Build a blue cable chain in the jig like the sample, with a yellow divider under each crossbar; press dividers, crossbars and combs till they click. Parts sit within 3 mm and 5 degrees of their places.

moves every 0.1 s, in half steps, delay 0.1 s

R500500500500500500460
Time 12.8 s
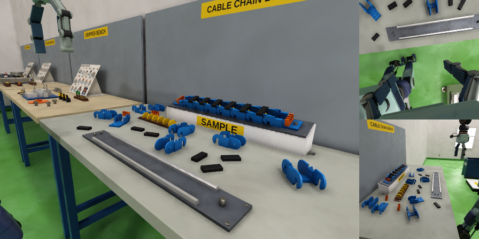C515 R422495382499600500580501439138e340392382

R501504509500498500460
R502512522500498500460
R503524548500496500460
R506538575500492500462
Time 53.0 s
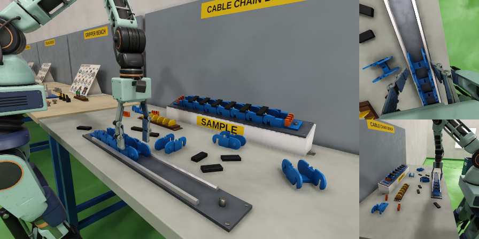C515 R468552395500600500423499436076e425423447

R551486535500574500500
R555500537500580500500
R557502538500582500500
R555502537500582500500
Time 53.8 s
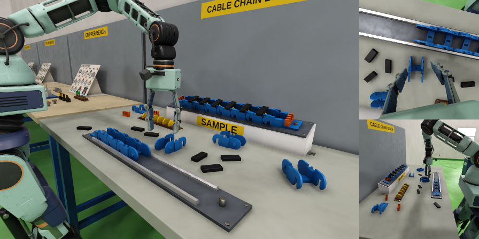C515 R489549409499600499408499538076e430440462

R518516512500526498500
R507512504
R501504502500502498500
R500500500
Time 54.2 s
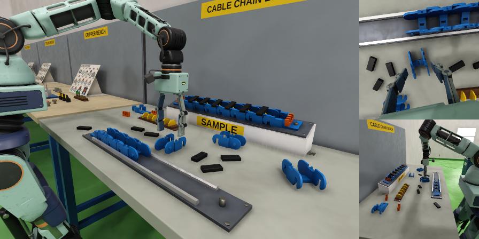C515 R494552412500600500420500560076e432445464

R500500500500500500500
hold
hold
R499520498
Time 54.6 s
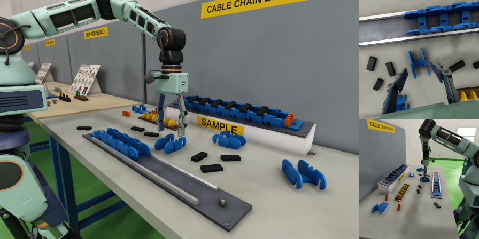C515 R494552412500600500420500560076e432445464

R499542498500502500490
R500550498
R502544499
R500526500
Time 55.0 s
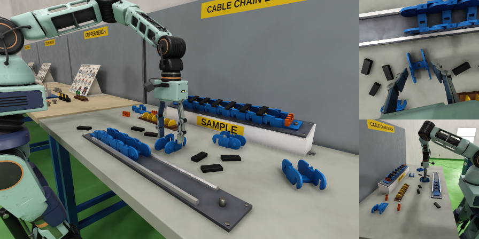C515 R494560412499600500420500561066e435450463

R500508500
hold
R500500502500500500460
R500500500500500500460
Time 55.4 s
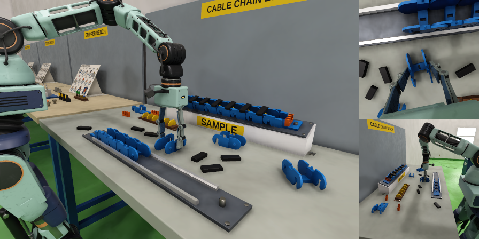C515 R494562412500600500420500561066e435450463

R500500500500500500460
R500500500500500500460
R500500500500500500490
R500500500500500500490
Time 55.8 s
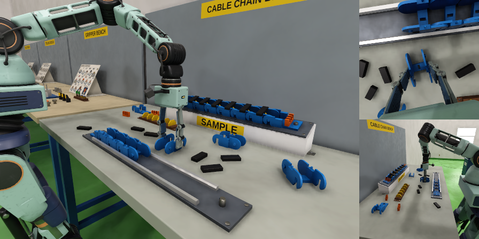C515 R494562412500600500420500561057e435450463

R500500500500500500490
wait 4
R500482500
R499460498500496500500
R493432488500484500500e482462496
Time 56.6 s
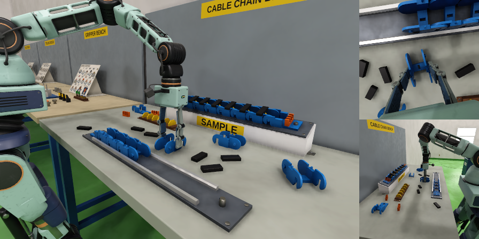C515 R494561412500600500420500561057e435449463

R487418474500468500500e480452489
R477438458500444500500e488450473
R470472444500424502500e497456458
R468494435500416502500e504464449
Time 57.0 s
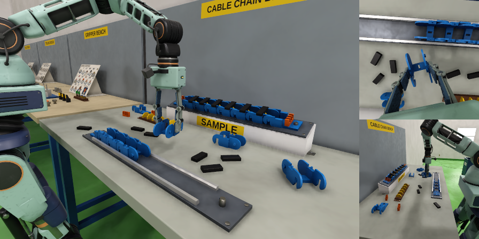C515 R491547407501600500408501538057e431439461

R466498435500414502500e504466448
R466498435500412500500e503466445
R467498437500414500500
R470504442498422501500
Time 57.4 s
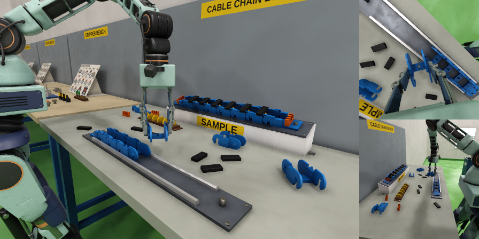C515 R483546391500600500405500467057e432430446

R475508449498432501500
R484514470500454500500
R491518484500476500500
R497512495
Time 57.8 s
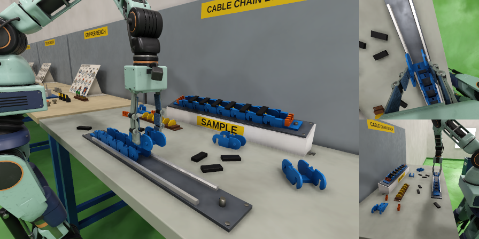C515 R478548382500600500428500431057e432427438

R498504500
hold
R500500500
hold
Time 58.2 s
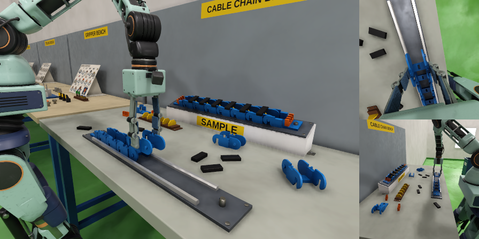C515 R478549382499600500429499430057e433428438

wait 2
R502504500
R504508501
R502518500
R500526500
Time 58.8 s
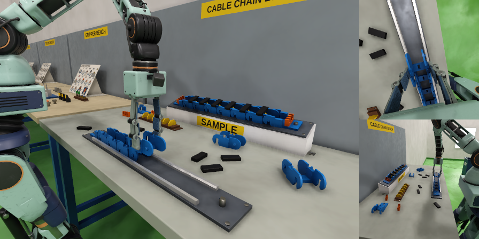C515 R478551382499600500429499430057e433428438

R500532500
R500534500
R500530500
R500524502e511516498
